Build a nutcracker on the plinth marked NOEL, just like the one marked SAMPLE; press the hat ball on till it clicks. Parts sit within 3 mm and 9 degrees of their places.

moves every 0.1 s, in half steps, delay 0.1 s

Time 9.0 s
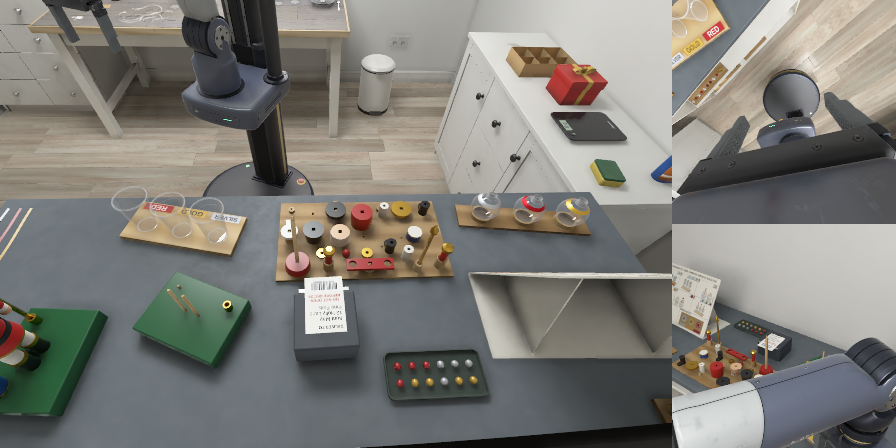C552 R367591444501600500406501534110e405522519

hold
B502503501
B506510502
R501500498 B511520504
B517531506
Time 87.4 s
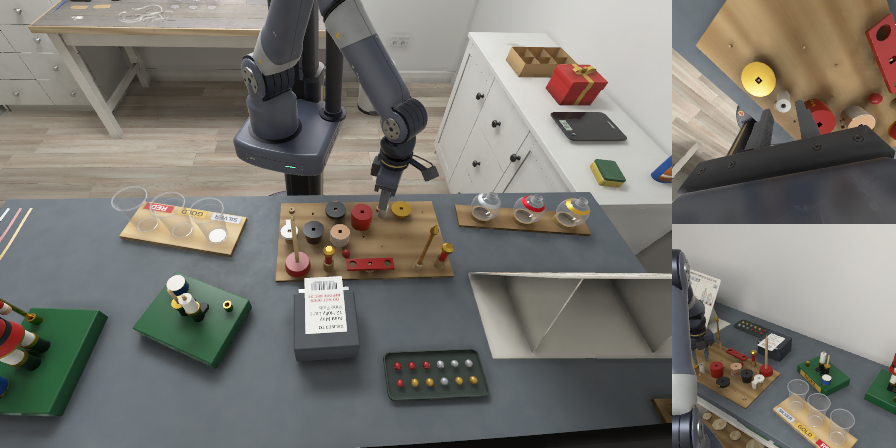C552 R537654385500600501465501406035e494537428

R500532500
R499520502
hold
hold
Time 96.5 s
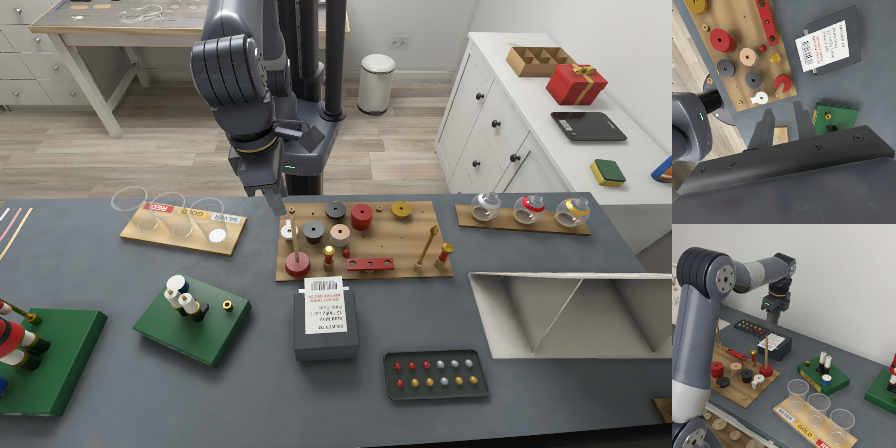C552 R484607344516599502507501400030e464531425

R506528505
R499522502
R499514502
R497508503
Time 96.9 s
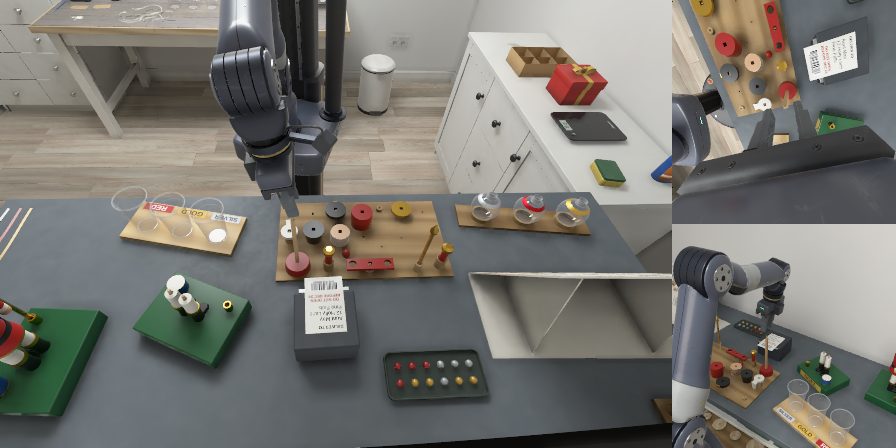C552 R487612345517598502509501400030e464531425

hold
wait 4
R497498500
hold
hold
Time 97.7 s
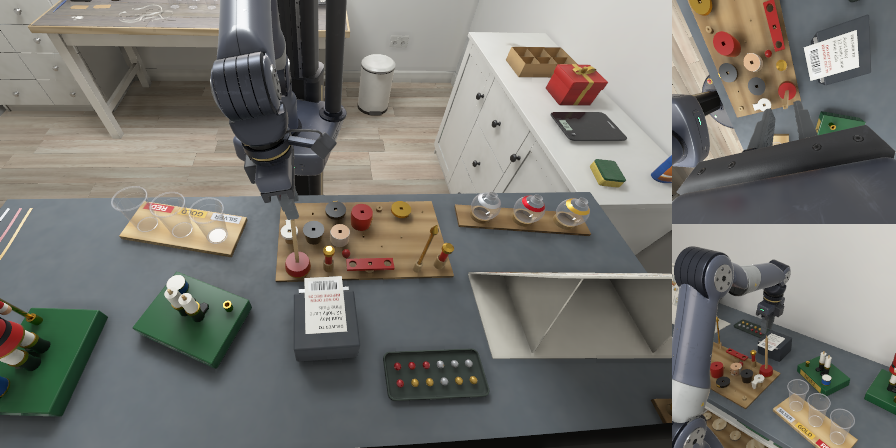C552 R486613345517598502509501400030e464531425

R499500502
hold
R499500502500500500490
R497508503
R497520503500498500500
R499534502
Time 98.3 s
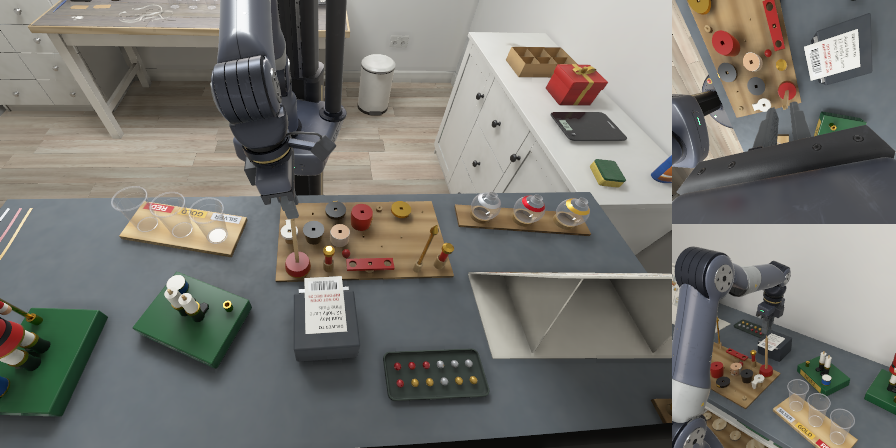C552 R486615346517598502509501400020e464531424

R500544503
R500550503
R497550503
R499546502
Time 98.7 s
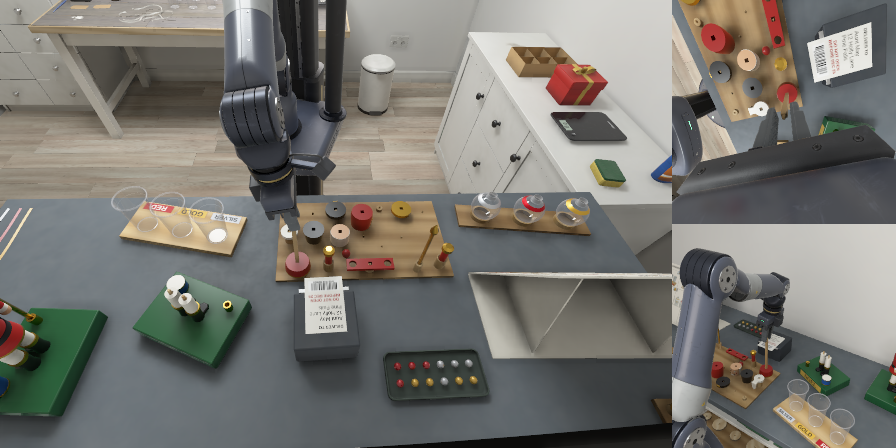C552 R486626346517598503510501401020e465533421

R499540502
R499528502
R497516503
hold
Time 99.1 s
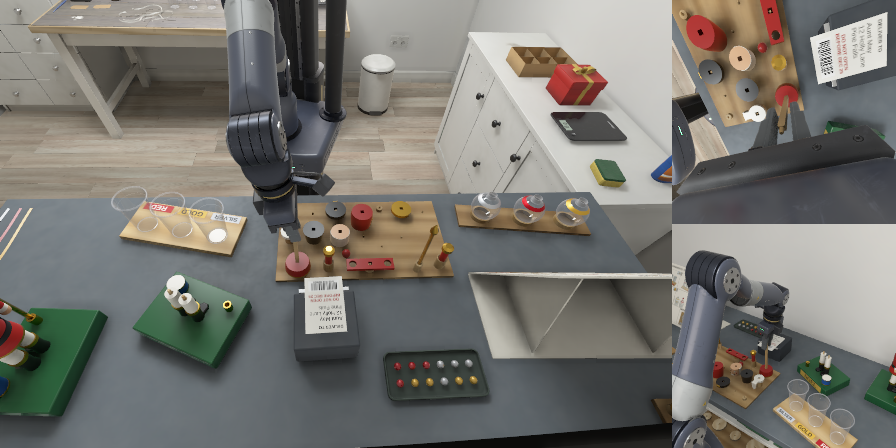C552 R486633346517598503510501400020e465535418

R499500502
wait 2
R499500502500500500480
hold
R499498502
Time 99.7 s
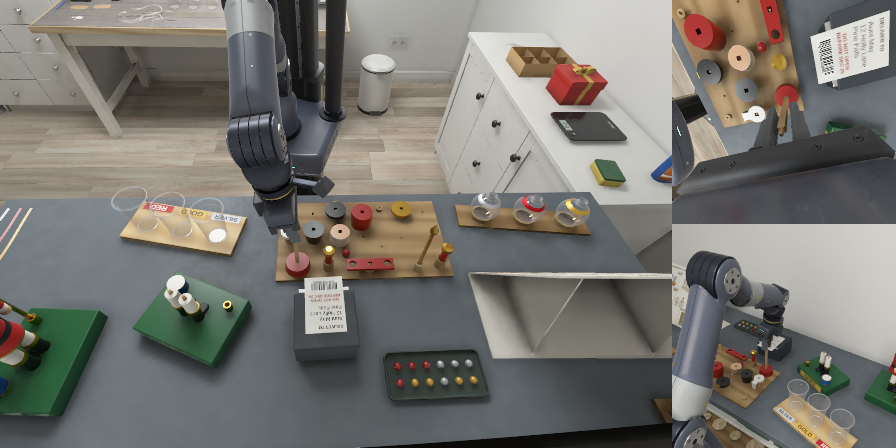C552 R486634346517598503510501400015e465535418

hold
hold
hold
R499492502
R499480502
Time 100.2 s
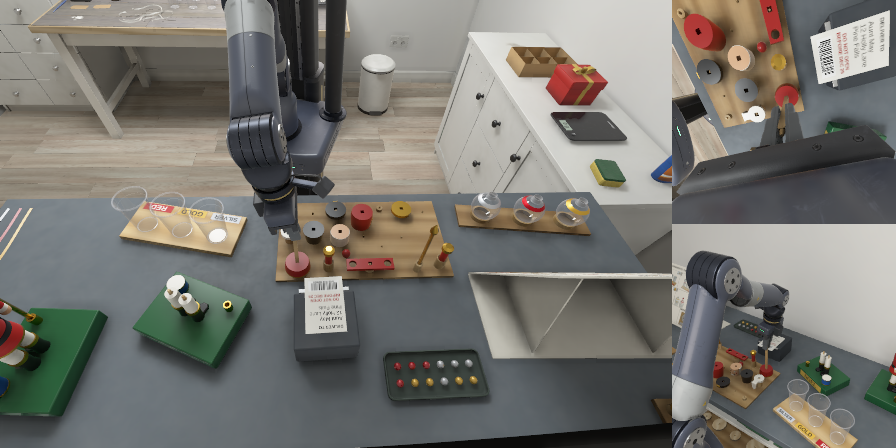C552 R486633346517598503510501400008e465535418

R499456502
R497430503
R481420492498504499500
R452428473500512500500
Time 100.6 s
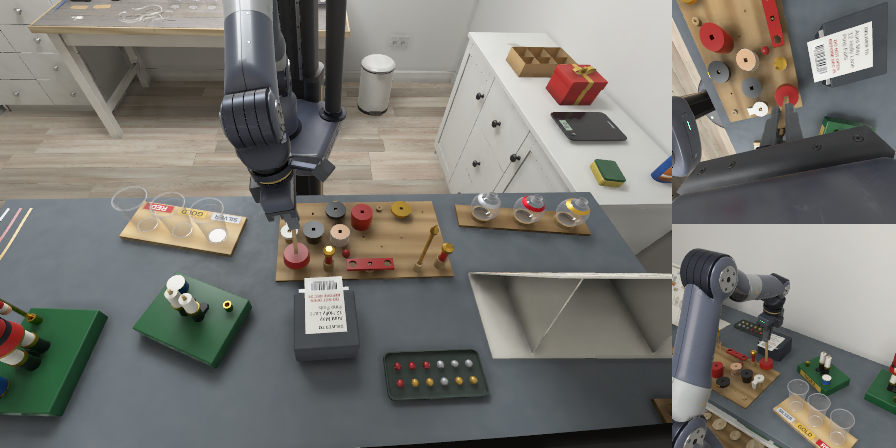C552 R486622345517598502510501400008e465533421

R431440458500520500500
R422452450500522500500
R416458448500522500500
R412462446502524501500
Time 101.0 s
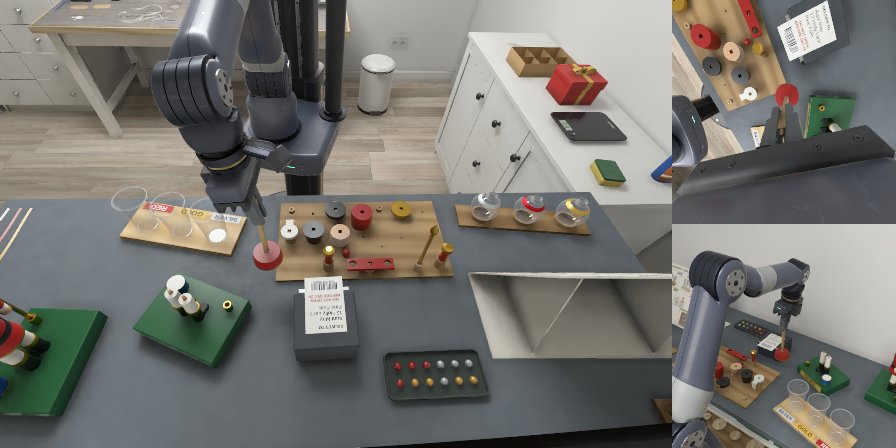C552 R468608334518598500493501400008e458535417

R416466448499524502500
R416468448499522502500
R421470451500522500500
R431476458500520500500
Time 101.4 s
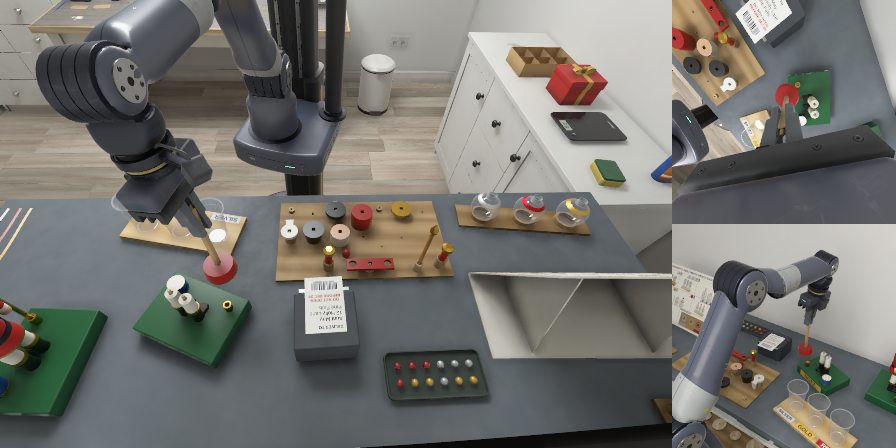C552 R452602323517599497478501402008e453540411

R445480466499516502500
R458484475500512500500
R470488483498508499500
R478492489498506499500
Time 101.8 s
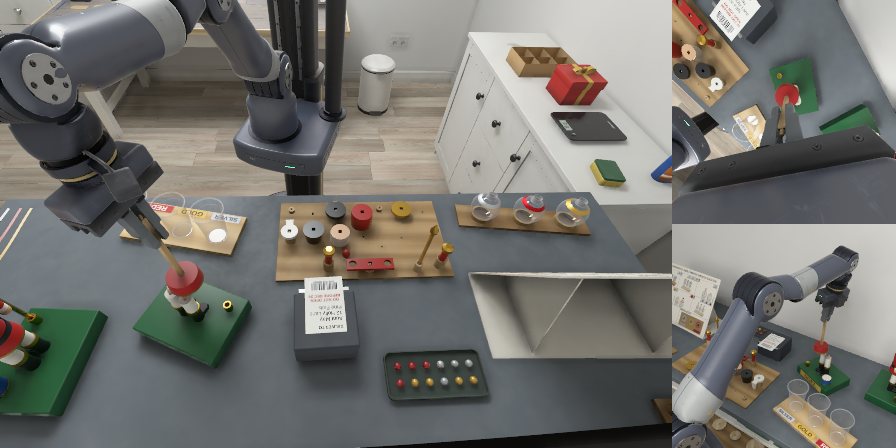C552 R440598316517598495466501406008e446548401

R487492494
R493494496499502502500
hold
hold
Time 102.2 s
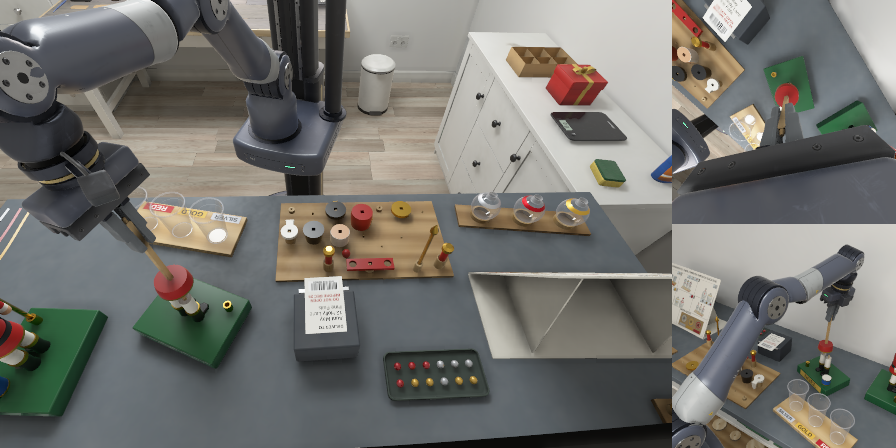C552 R438597314516599495465501406008e446549400

R499498502
hold
hold
R493506502
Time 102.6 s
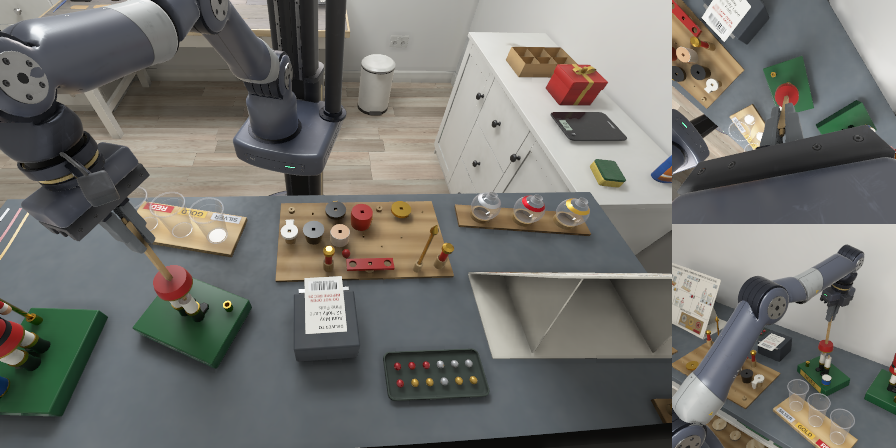C552 R438598314516599495465501406008e446550400

R487516497
R490522497
R494522500
R497518503
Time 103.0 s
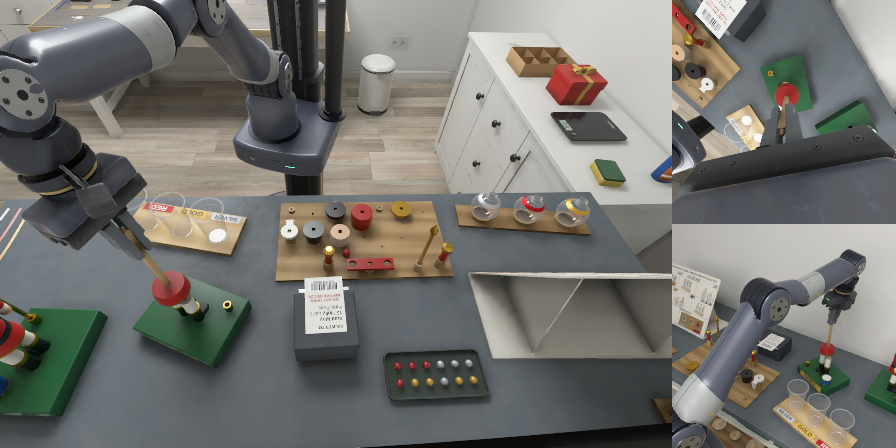C552 R437602313516598495465501406008e445551399

R499514502
hold
hold
R500496503500502500500
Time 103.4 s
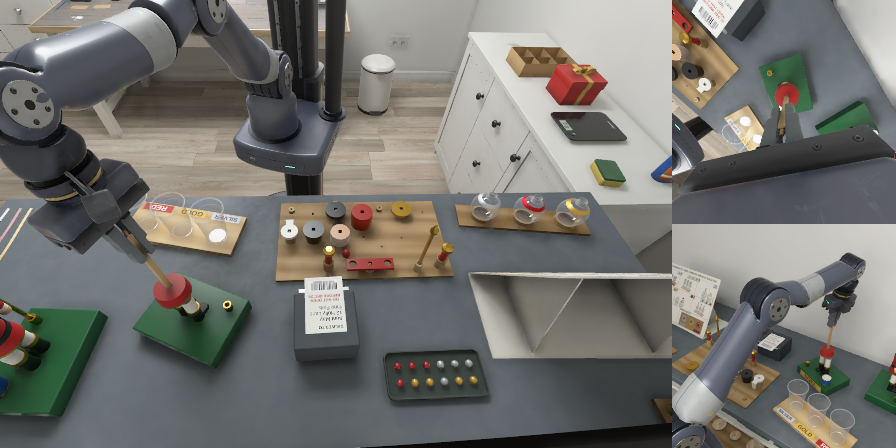C552 R436603313516598494465500406008e445550399

R500486503500508500500
R500480503500524500500
R499480502500540500500
R499488502500550500500
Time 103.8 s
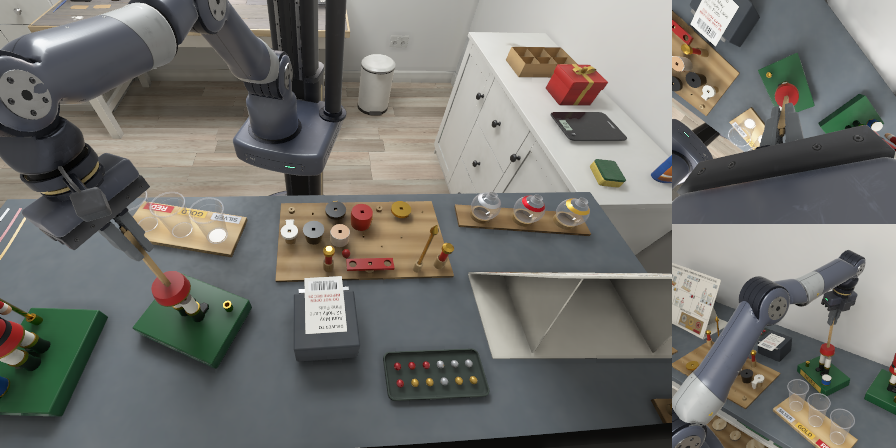C552 R436601313516599493453501412008e445550400

R499496502500554500500
R499498502500556500500
R499496502500556500500
R499498502498554499500
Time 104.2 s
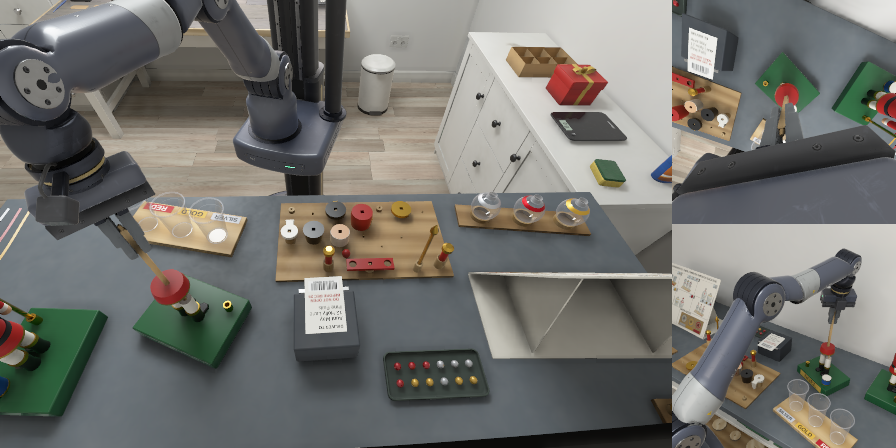C552 R436600313511599488421501439008e446546403

R499498502498556499500
R497498503500558500500
R499498502500556500500
R500498503500554500500
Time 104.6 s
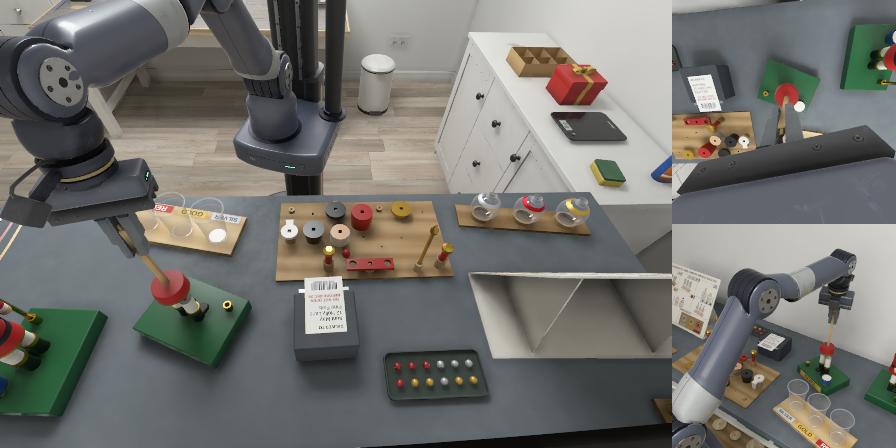C552 R436600313505599484403501477008e448544405

R499496504500554500500
R497498503500550500500
R499498502500542500500
R499498502500532500500
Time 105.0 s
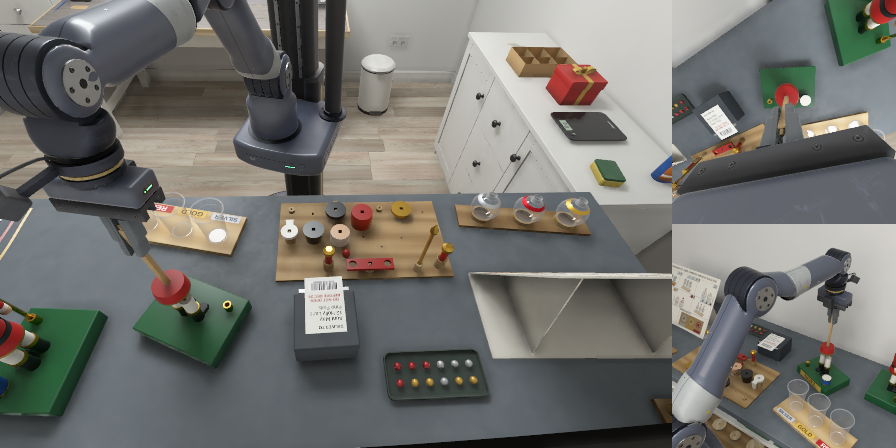C552 R436600313498599484401501516008e449543406

R499498504500524500500
R499498504500518500500
R497498503500512500500
R499498502500508500500
